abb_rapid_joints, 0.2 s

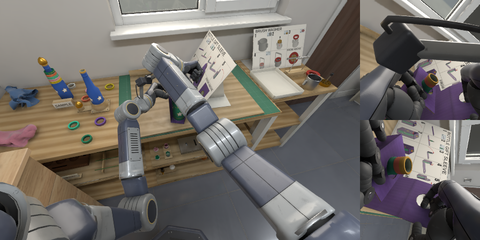R joints -32 77 -20 27 -34 -95 21, 647 3 992, -4 -67 -74, 100 -5 -1, 16, tips 17 25 107, 17 68 108, 6 44 66, -10 42 59, -22 40 53. L joints -28 28 40 92 30 -55 34, 640 106 963, 46 -83 -31, -87 -49 3, 22, tips 22 -44 80, 17 -48 125, 4 -113 125, -12 -106 122, -29 -88 109. Torso joints 535. Base. Head 7 49. Camera 112 12 1393, 65 8 -76, 13 -99 0
T_ROB_R: MoveAbsJ [-32.4,77.4,-20.2,27.3,-33.6,-95.1,20.7], vmax, fine, tool0;
T_ROB_R: g_MoveTo 16.4;
T_ROB_R: Set_thumb [17.3,24.8,106.9];
T_ROB_R: Set_index [17.3,68.0,108.0];
T_ROB_R: Set_middle [6.2,44.3,65.6];
T_ROB_R: Set_ring [-10.4,41.7,58.7];
T_ROB_R: Set_little [-21.8,40.4,53.2];
T_ROB_L: MoveAbsJ [-27.6,27.9,40.4,92.5,29.9,-54.7,34.0], vmax, fine, tool0;
T_ROB_L: g_MoveTo 21.8;
T_ROB_L: Set_thumb [21.5,-43.9,80.3];
T_ROB_L: Set_index [17.1,-48.2,124.7];
T_ROB_L: Set_middle [4.0,-113.2,124.6];
T_ROB_L: Set_ring [-12.1,-106.4,121.6];
T_ROB_L: Set_little [-29.0,-87.7,109.0];
Set_torso [534.8];
Set_base [0.0,0.0,0.0];
Set_head [7.2,49.0];

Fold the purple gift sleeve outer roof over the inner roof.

T_ROB_R: MoveAbsJ [-33.4,78.7,-20.5,24.4,-33.9,-94.3,22.0], vmax, fine, tool0;
T_ROB_R: g_MoveTo 1.1;
T_ROB_R: Set_thumb [16.8,27.1,105.8];
T_ROB_R: Set_index [17.3,63.1,106.7];
T_ROB_R: Set_middle [6.2,44.3,65.5];
T_ROB_R: Set_ring [-10.6,41.9,58.7];
T_ROB_R: Set_little [-21.1,40.4,53.9];
T_ROB_L: MoveAbsJ [-27.6,27.9,40.4,92.4,29.9,-54.7,34.0], vmax, fine, tool0;
T_ROB_L: Set_thumb [21.5,-43.8,80.0];
T_ROB_L: Set_index [17.0,-48.7,125.0];
T_ROB_L: Set_middle [4.1,-113.1,124.8];
T_ROB_L: Set_ring [-12.0,-106.3,121.6];
T_ROB_L: Set_little [-28.8,-87.2,109.4];
